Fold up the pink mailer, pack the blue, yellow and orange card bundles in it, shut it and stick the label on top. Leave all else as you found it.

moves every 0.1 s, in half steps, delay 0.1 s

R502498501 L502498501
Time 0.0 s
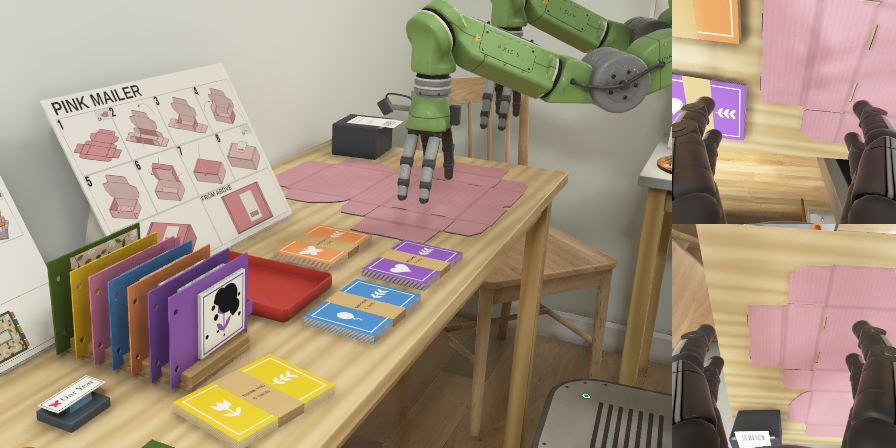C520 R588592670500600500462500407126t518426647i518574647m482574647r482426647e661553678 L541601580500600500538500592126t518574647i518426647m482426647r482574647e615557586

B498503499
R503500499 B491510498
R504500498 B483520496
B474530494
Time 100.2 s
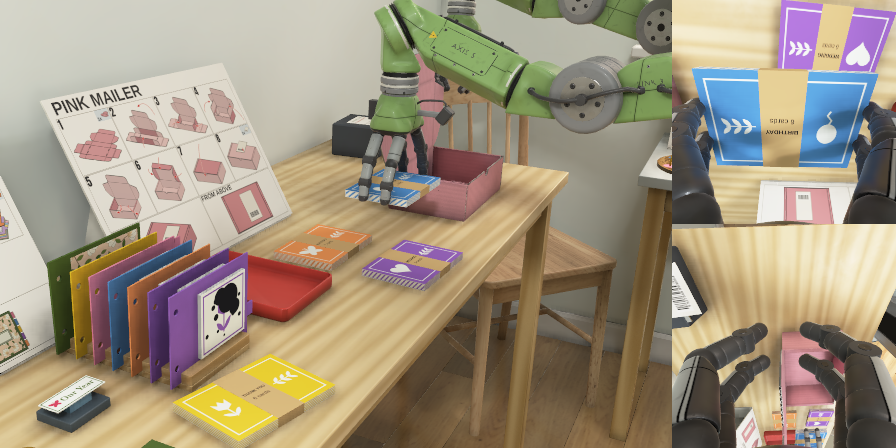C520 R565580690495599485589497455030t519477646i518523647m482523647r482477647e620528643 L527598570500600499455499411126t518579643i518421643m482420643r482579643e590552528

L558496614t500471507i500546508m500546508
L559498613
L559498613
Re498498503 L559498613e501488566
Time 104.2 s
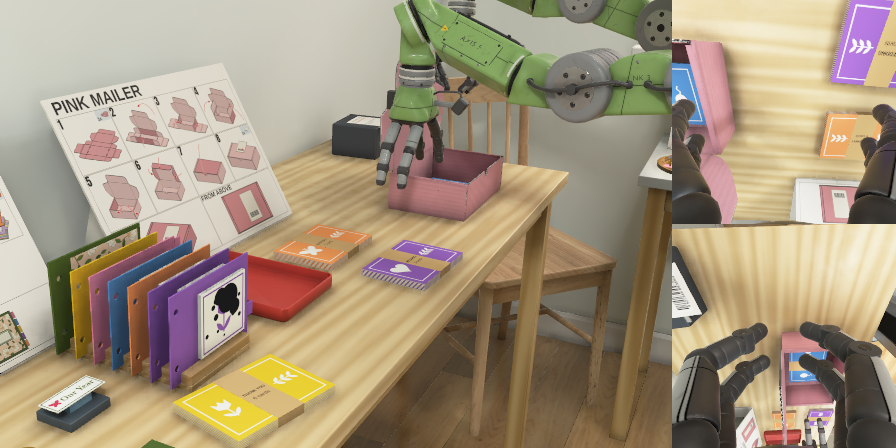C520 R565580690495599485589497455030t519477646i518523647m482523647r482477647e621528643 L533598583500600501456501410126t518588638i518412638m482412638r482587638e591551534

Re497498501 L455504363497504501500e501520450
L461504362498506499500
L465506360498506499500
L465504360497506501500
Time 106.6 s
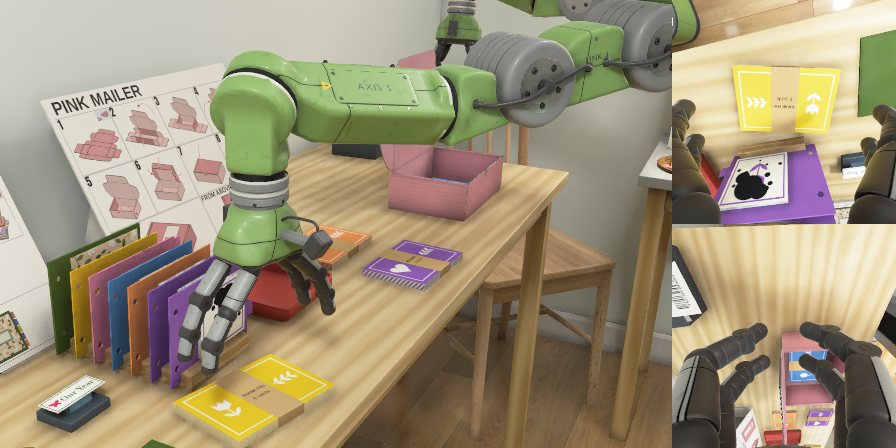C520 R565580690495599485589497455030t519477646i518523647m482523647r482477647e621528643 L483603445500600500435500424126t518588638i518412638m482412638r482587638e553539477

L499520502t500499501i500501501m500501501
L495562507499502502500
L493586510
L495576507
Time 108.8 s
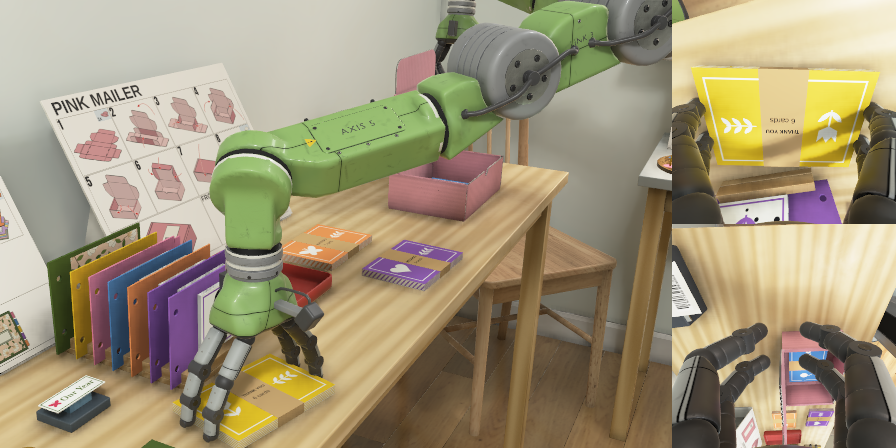C520 R565580689495599485589497455030t519477646i518523647m482523647r482477647e621528643 L482623446500600500435500424126t518580643i518421643m482421644r482580643e549537477

L506444502e512512508
Re496506502 L506466502e502502504
hold
hold
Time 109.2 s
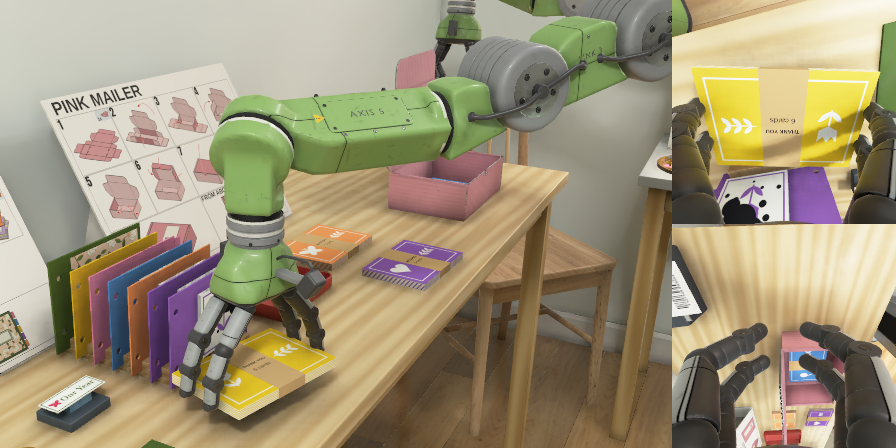C520 R565580689495599485589497455030t519477646i518523647m482523647r482477647e621528643 L482614446499600500435499424126t518580643i518421643m482421644r482580643e552541478

hold
hold
hold
L505496503
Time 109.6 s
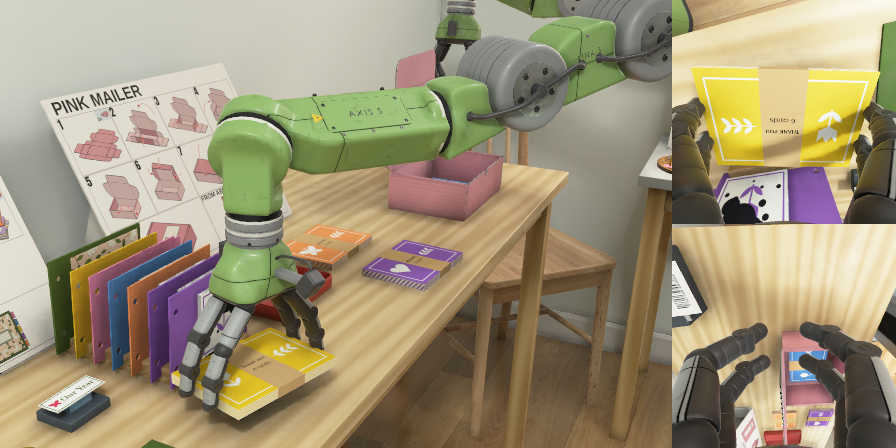C520 R565580689495599485589497455030t519477646i518523647m482523647r482477647e620528643 L482614446500600500435500424126t518580643i518421643m482421644r482580643e552540478

L507496505
L505496503
hold
hold
L527488535500494500500e530550528
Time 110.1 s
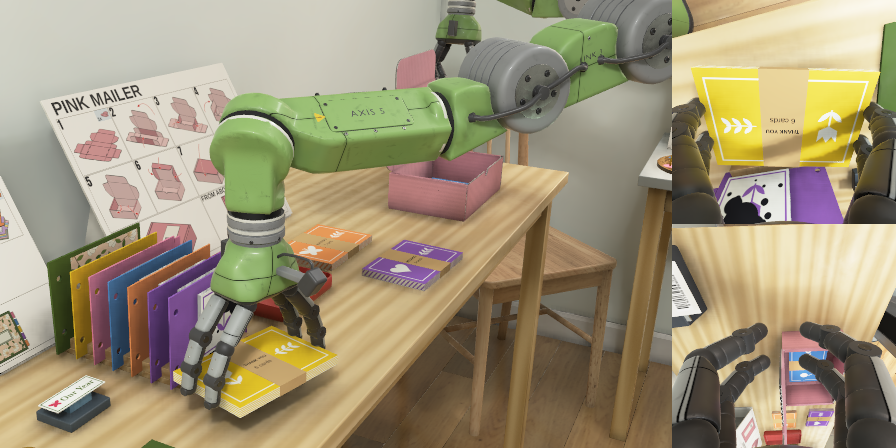C520 R565580689495599485589497455030t519477646i518523647m482523647r482477647e621528643 L482614446500600500435500424126t518580643i518421643m482421644r482580643e552541478

L549478570500486500500e557586548
L567474594498482499500
L567472604500482500500i500545508m500548508
L562476615501484498500
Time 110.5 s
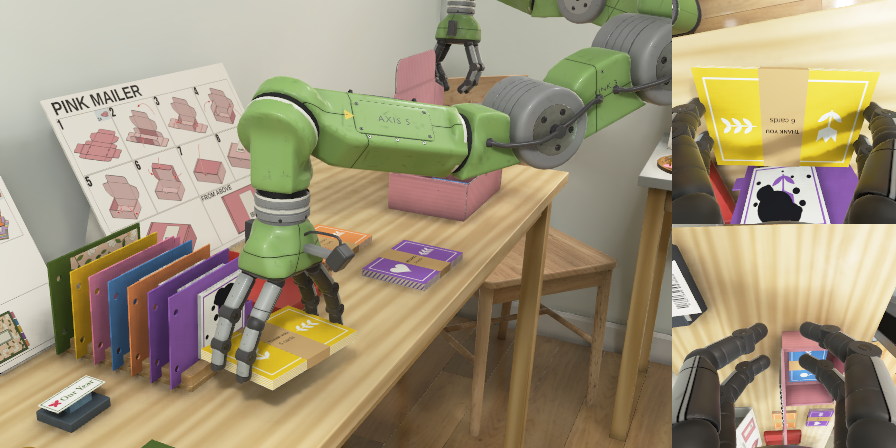C520 R565580689495599485589497455030t519477646i518523647m482523647r482477647e621528643 L490610458499600499441498419126t518580643i518421643m482421644r482580643e562554486

L556480620502488497500
L550482621502490497500
L550482621502490497500
L549482623502490497500
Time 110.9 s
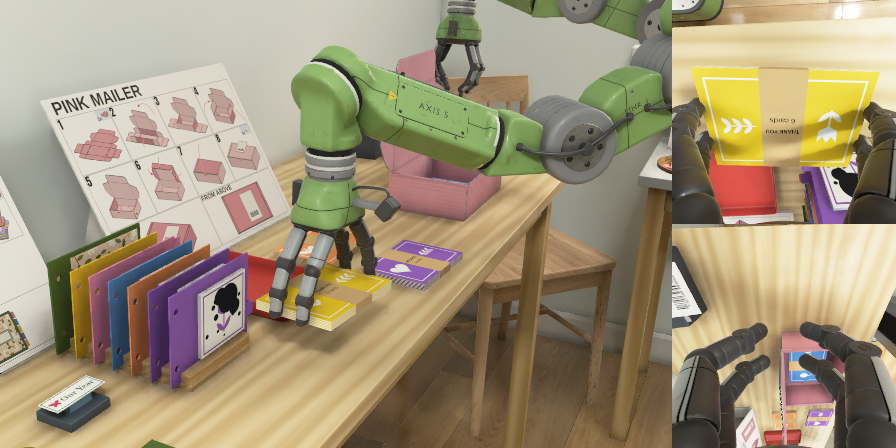C520 R565580690495599485589497455030t519477646i518523647m482523647r482477647e620528643 L500607479498600499449498414126t518580643i518421643m482421644r482580643e576561499

L548482625502492497500
L545486625501494498500
L540488626
L537490627
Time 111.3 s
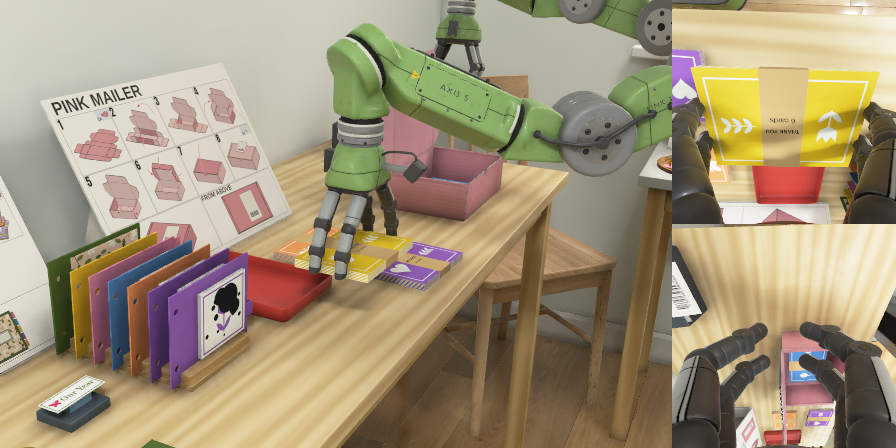C520 R565580690495599485589497455030t519477646i518523647m482523647r482477647e620528643 L511603508499600498455498411126t518580643i518421643m482421644r482580643e586561509

L536490629
L536492629t500469507i500544508
L536492629
L536490629
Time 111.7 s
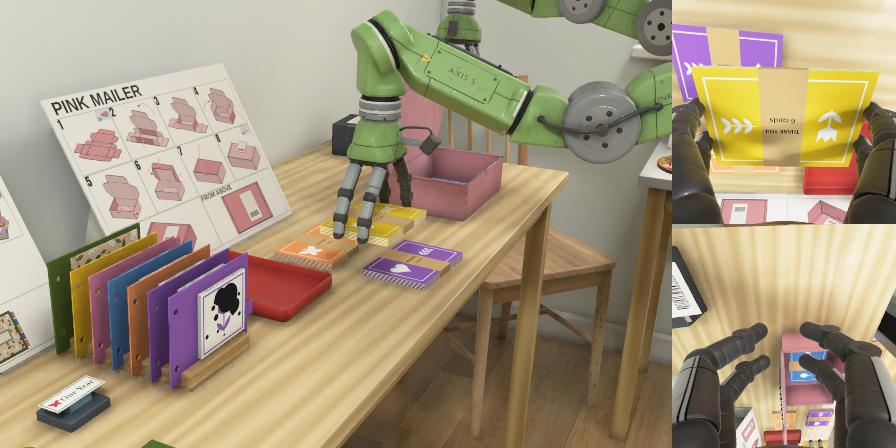C520 R565580690495599485589497455030t519477646i518523647m482523647r482477647e620528643 L518601535499600498455498411126t518580643i518421643m482421644r482580643e590559516

L536490629
L537490627
L540490626
L545492625
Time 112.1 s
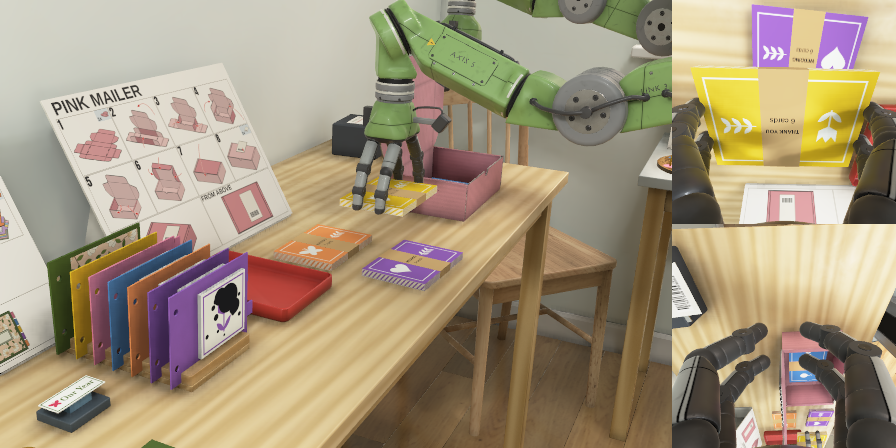C520 R565580690495599485589497455030t519477646i518523647m482523647r482477647e620528643 L525599562499600498455498411126t518579643i518421643m482421643r482580643e590555525

L552496623
L557498619
L561498617
L562498618
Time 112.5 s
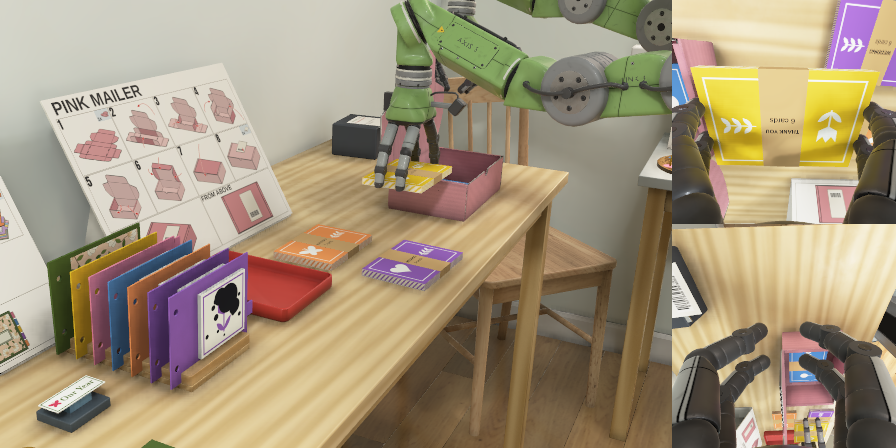C520 R565580690495599485589497455030t519477646i518523647m482523647r482477647e621528643 L535599588499600498455498411126t518579643i518421643m482421643r482580643e590551536

Re498498503 L562498618e503488567
L561498617
L561498617t500468508
L558504610
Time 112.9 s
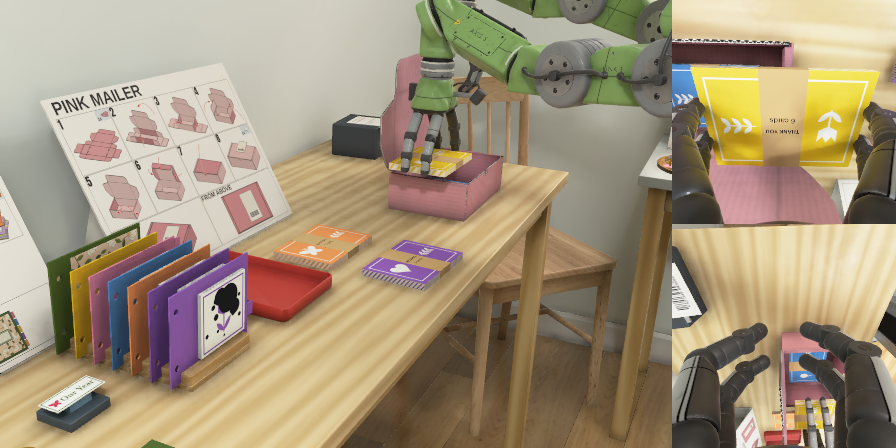C520 R565580690495599485589497455030t519477646i518523647m482523647r482477647e621528643 L547599612500600498455498411126t518579643i518421643m482421643r482580643e591548550

L551522595
L535552570
L516586537
L504594512
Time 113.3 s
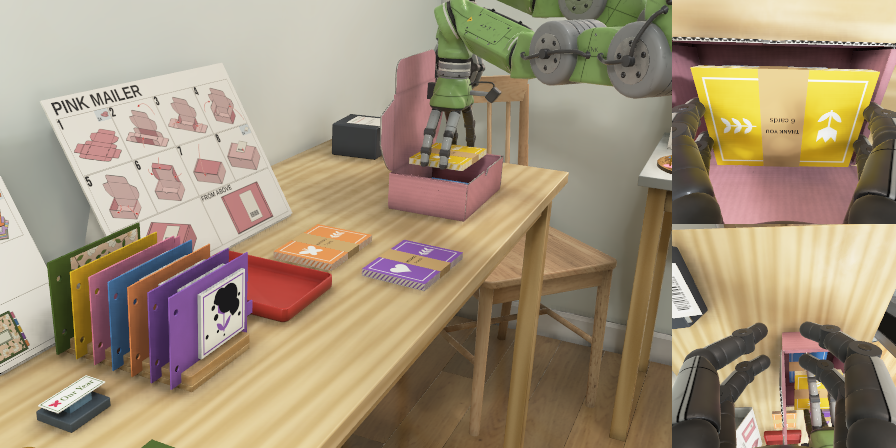C520 R565580690495599485589497455030t519477646i518523647m482523647r482477647e621528643 L557604633500600498455498411126t518579643i518421643m482421643r482580643e591543564

L498570503
L497538501t500484505i500521506m500523507r500477507
L499518497t500499500i500500501m500500501r500500501
L501510496t500501500i500499500m500499500r500501500
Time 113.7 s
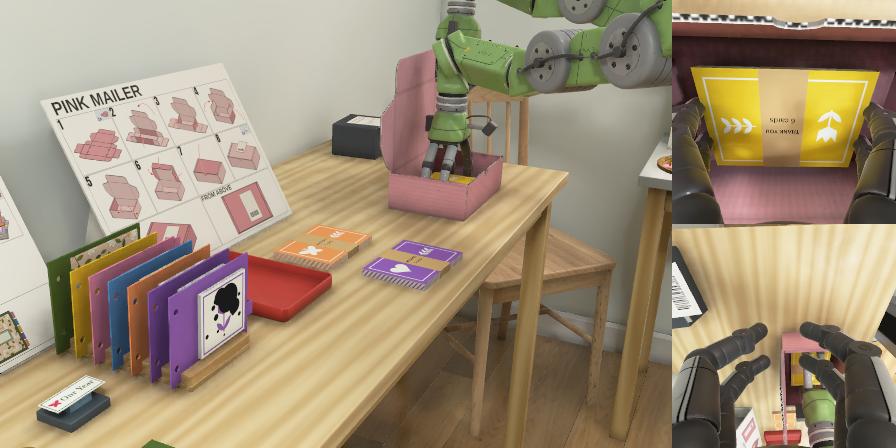C520 R565580690495599485589497455030t519477646i518523647m482523647r482477647e621528643 L557619635500600498455499411126t518580643i518421643m482421643r482580643e591547566

Lt500502499i500499500m500499500r500502499
Lt500502499i500500499m500500499r500501499
Lt500502498i500499498m500499498r500501498
Lt500508494i500493494m500494495r500507494
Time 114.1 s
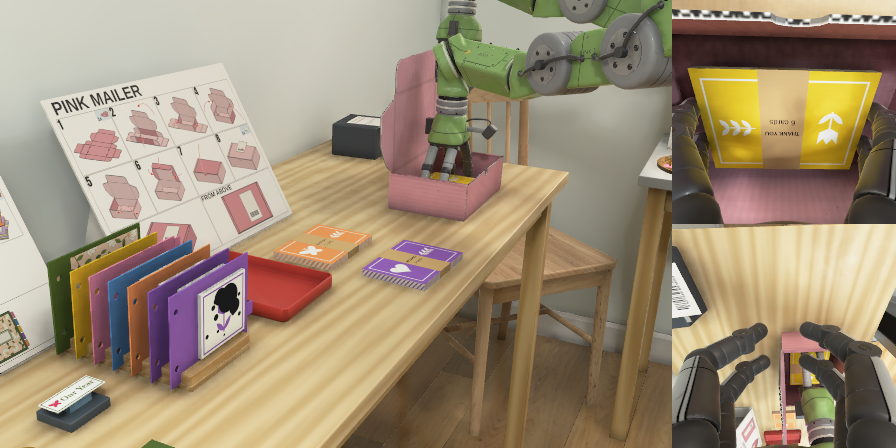C520 R565580690495599485589497455030t519477646i518523647m482523647r482477647e621528643 L557620635500600499455499411126t518583641i518417642m482417642r482583641e591548566

Lt500506496i500492494m500493495r500508494
Lt500504498m500495497r500506496
Lt500501499i500497498m500498498r500503498
Li500500501r500499501
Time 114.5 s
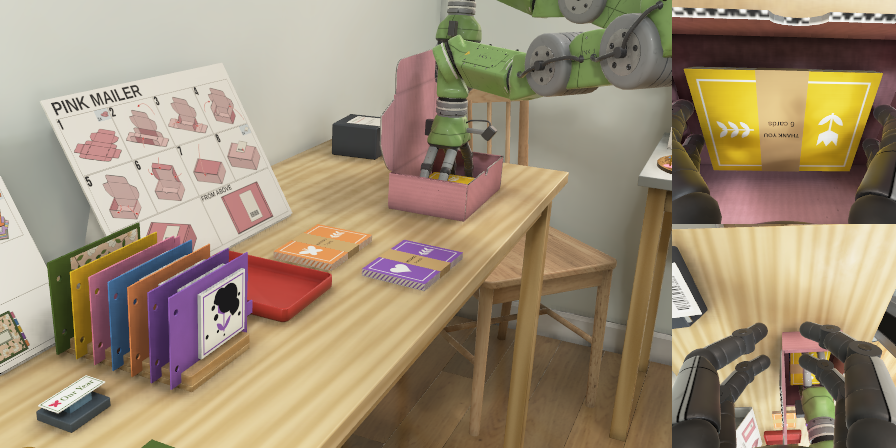C520 R565580690495599485589497455030t519477646i518523647m482523647r482477647e621528643 L557621635500600499455499411126t518589637i518410636m482411637r482590636e591548566

L501488498
L501464498i500502501
L500436493t500500501
L500408483i500501500
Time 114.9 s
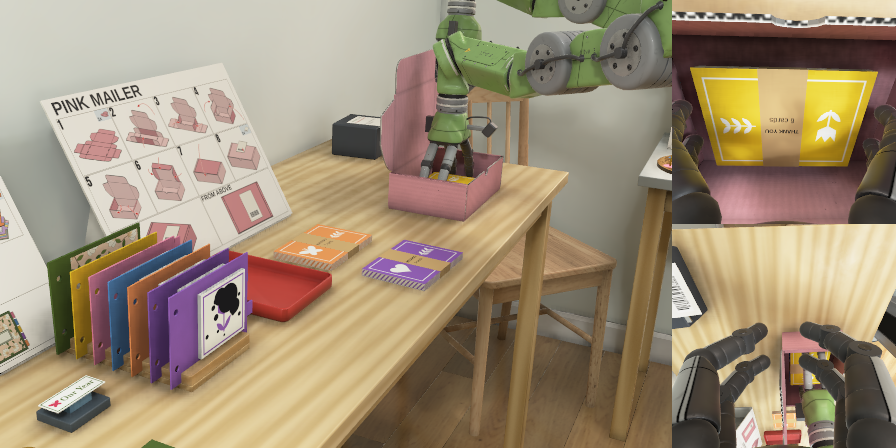C520 R565580690495599485589497455030t519477646i518523647m482523647r482477647e621528643 L557618635500600499455499411126t518589636i518410637m482411637r482589637e591547566

L492408463
L472436430
Re498498503 L455470399m500500501e491522438
L445490382
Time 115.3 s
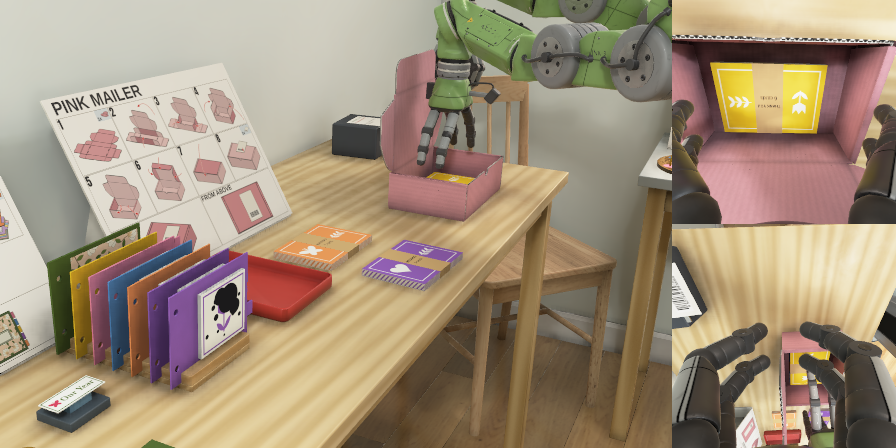C520 R565580690495599485589497455030t519477646i518523647m482523647r482477647e621528643 L554601628499600500455500411126t518589637i518411637m482411636r482589637e591545559

L439496376
L439498373
L440500375
L440500375
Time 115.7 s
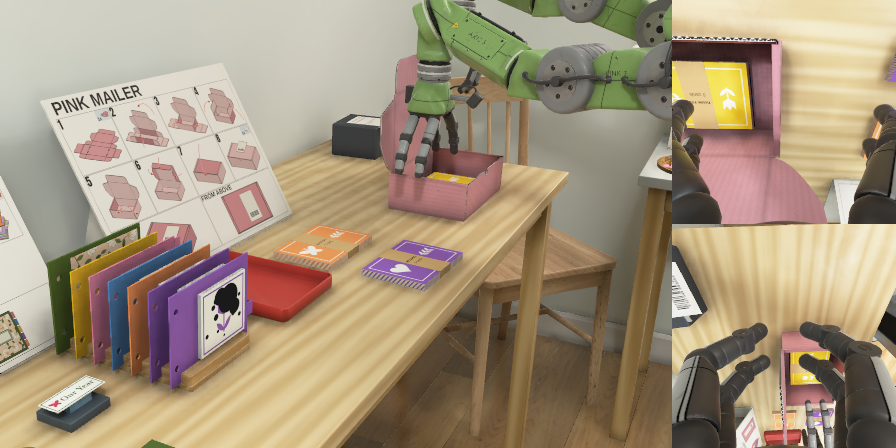C520 R565580690495599485589497455030t519477646i518523647m482523647r482477647e620528643 L544600606499600500455500411126t518589637i518411637m482411637r482589637e591551543

L435502378
L429504388
L414508403
L398512423
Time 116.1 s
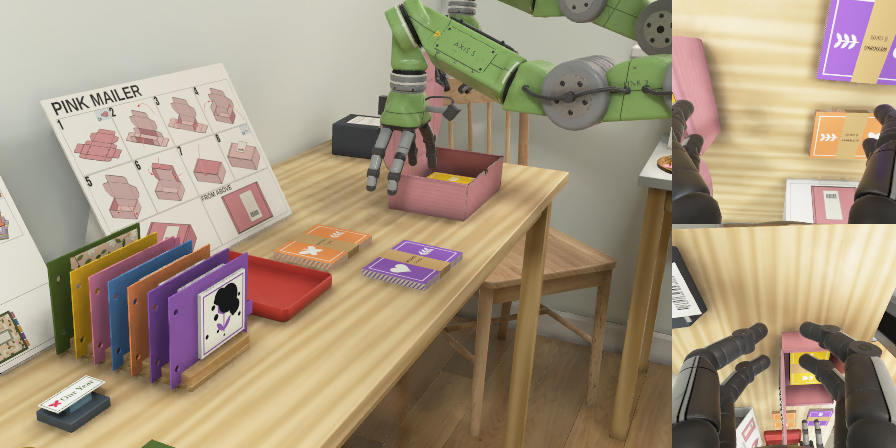C520 R565580690495599485589497455030t519477646i518523647m482523647r482477647e621528643 L529600579500600500455500411126t518589637i518411637m482411637r482589637e589553532

L385518438
L377520445
L398514457
L446506476501500503500
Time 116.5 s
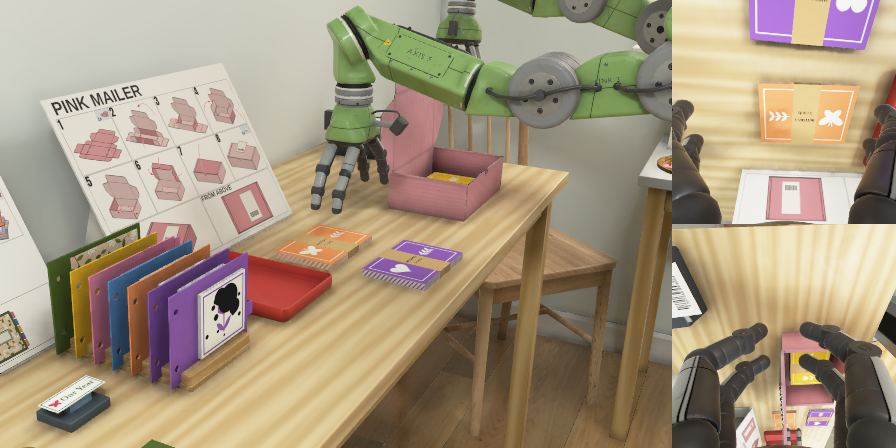C520 R565580690495599485589497455030t519477646i518523647m482523647r482477647e621528643 L506604565501600499455500411126t518589637i518411637m482411637r482589637e574551531

L487500491
hold
hold
L501540498501500503500t500498501i500499500m500502501
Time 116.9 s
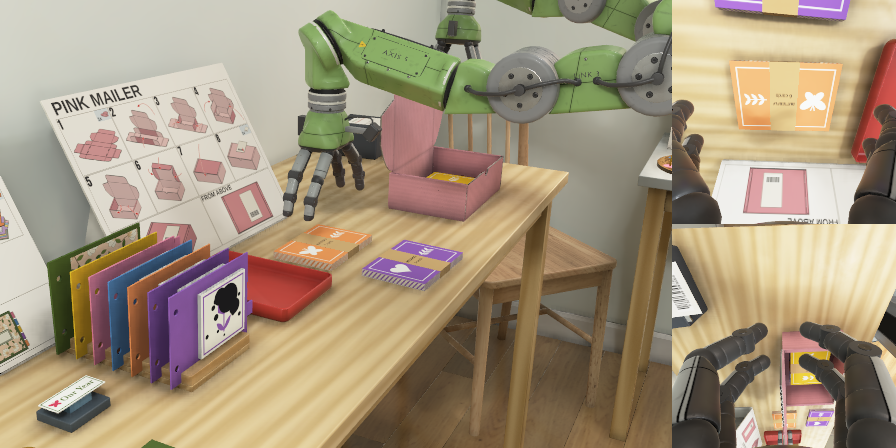C520 R565580690495599485589497455030t519477646i518523647m482523647r482477647e621528643 L499604562500600499455500411126t518589637i518411637m482411637r482589637e569550531

L499578497t500495503i500503502m500507504r500495503
L501584496t500498501i500501501m500502501r500498502
L499564497t500498501i500502501m500503502r500497501
L501544498t500501499i500501501m500498499r500501500
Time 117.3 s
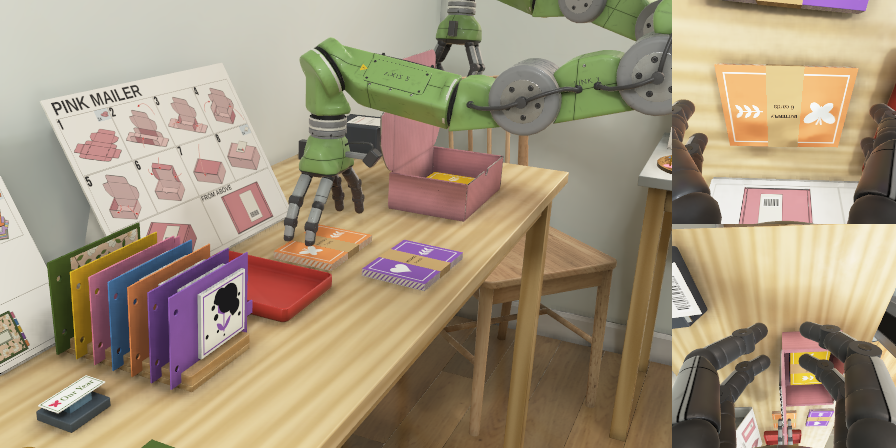C520 R565580690495599485589497455030t519477646i518523647m482523647r482477647e621528643 L499616562500600499455499411126t518586639i518412638m482415640r482586639e570555531

L503528499
L501512498r500501500
hold
L501498498
